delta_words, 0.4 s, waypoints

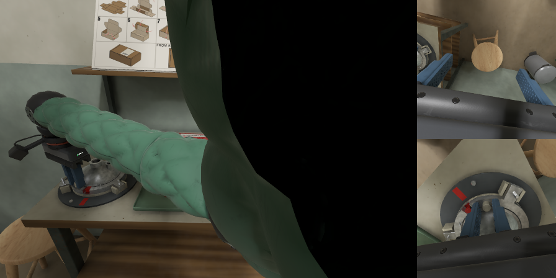R -359 358 430, 0 100 1, -91 0 42, 21. L -659 105 321, 0 100 0, -100 0 1, 110. Base. Camera 401, 1 44 90, 100 -3 0

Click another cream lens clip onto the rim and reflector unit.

R right 8 up 23 tipnear 1 L down 1 away 1 B500500500
